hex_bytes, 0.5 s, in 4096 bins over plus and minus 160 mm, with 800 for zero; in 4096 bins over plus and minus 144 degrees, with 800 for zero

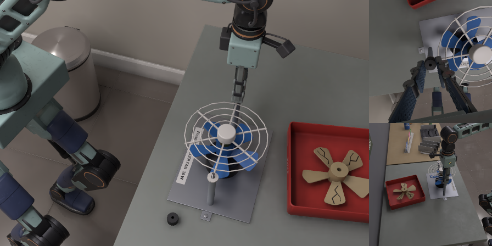R 125 863 704, 0 100 0, -21 0 -98, 24. Base. Camera 1018, 0 82 58, 100 0 0

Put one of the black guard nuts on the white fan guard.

8077FB8398008009ADE44800800800
